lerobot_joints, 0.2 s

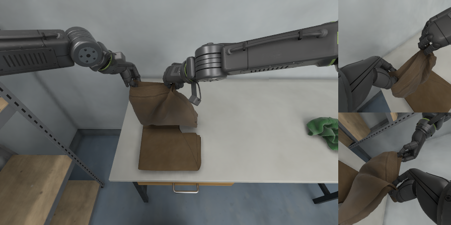R joints 119 30 -120 112 60 -36 29, 545 -20 1166, 46 -13 -88, 39 92 7, 0, tips 14 37 103, 19 51 106, 0 48 106, -10 41 102, -23 42 92. L joints 116 46 -117 105 96 -43 51, 546 113 1165, -17 -31 -94, -97 24 9, 0, tips 9 -44 100, 18 -50 106, 1 -51 106, -11 -43 102, -24 -44 92. Torso joints 836. Base. Head 0 49. Camera 133 1 1504, 66 0 -75, 0 -100 0
{"right_j1.pos": 119.2, "right_j2.pos": 30.4, "right_j3.pos": -120.0, "right_j4.pos": 112.4, "right_j5.pos": 60.2, "right_j6.pos": -35.6, "right_j7.pos": 28.6, "right_grip.pos": 0, "right_thumb_x.pos": 14.0, "right_thumb_y.pos": 36.6, "right_thumb_z.pos": 102.9, "right_index_x.pos": 19.0, "right_index_y.pos": 50.7, "right_index_z.pos": 106.1, "right_middle_x.pos": 0.0, "right_middle_y.pos": 47.6, "right_middle_z.pos": 106.0, "right_ring_x.pos": -10.4, "right_ring_y.pos": 40.9, "right_ring_z.pos": 102.0, "right_little_x.pos": -22.9, "right_little_y.pos": 42.4, "right_little_z.pos": 91.9, "left_j1.pos": 116.4, "left_j2.pos": 45.9, "left_j3.pos": -117.4, "left_j4.pos": 104.5, "left_j5.pos": 95.8, "left_j6.pos": -42.7, "left_j7.pos": 51.2, "left_grip.pos": 0, "left_thumb_x.pos": 9.1, "left_thumb_y.pos": -43.6, "left_thumb_z.pos": 99.8, "left_index_x.pos": 18.0, "left_index_y.pos": -49.9, "left_index_z.pos": 105.8, "left_middle_x.pos": 0.6, "left_middle_y.pos": -51.4, "left_middle_z.pos": 106.4, "left_ring_x.pos": -10.7, "left_ring_y.pos": -43.2, "left_ring_z.pos": 102.4, "left_little_x.pos": -23.6, "left_little_y.pos": -43.8, "left_little_z.pos": 91.7, "t1.pos": 836.4, "forward.pos": 0.0, "left.pos": 0.0, "turn_left.pos": 0.0, "pan.pos": 0.0, "tilt.pos": 48.7}

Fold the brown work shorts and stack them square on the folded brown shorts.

{"right_j1.pos": 117.7, "right_j2.pos": 34.4, "right_j3.pos": -119.6, "right_j4.pos": 119.9, "right_j5.pos": 56.9, "right_j6.pos": -36.2, "right_j7.pos": 33.4, "right_grip.pos": 0, "right_thumb_x.pos": 19.5, "right_thumb_y.pos": 71.0, "right_thumb_z.pos": 79.0, "right_index_x.pos": 16.2, "right_index_y.pos": 25.2, "right_index_z.pos": 93.7, "right_middle_x.pos": 3.9, "right_middle_y.pos": 33.8, "right_middle_z.pos": 99.1, "right_ring_x.pos": -11.0, "right_ring_y.pos": 41.1, "right_ring_z.pos": 102.2, "right_little_x.pos": -22.8, "right_little_y.pos": 42.4, "right_little_z.pos": 91.9, "left_j1.pos": 117.1, "left_j2.pos": 48.4, "left_j3.pos": -119.0, "left_j4.pos": 111.4, "left_j5.pos": 95.0, "left_j6.pos": -44.1, "left_j7.pos": 53.9, "left_grip.pos": 0, "left_thumb_x.pos": 17.6, "left_thumb_y.pos": -70.0, "left_thumb_z.pos": 80.5, "left_index_x.pos": 16.5, "left_index_y.pos": -25.1, "left_index_z.pos": 93.4, "left_middle_x.pos": 3.6, "left_middle_y.pos": -36.9, "left_middle_z.pos": 98.9, "left_ring_x.pos": -10.4, "left_ring_y.pos": -41.7, "left_ring_z.pos": 101.8, "left_little_x.pos": -23.5, "left_little_y.pos": -43.8, "left_little_z.pos": 91.7, "t1.pos": 836.9, "forward.pos": 0.1, "left.pos": -0.2, "turn_left.pos": 0.0, "pan.pos": 0.0, "tilt.pos": 48.7}
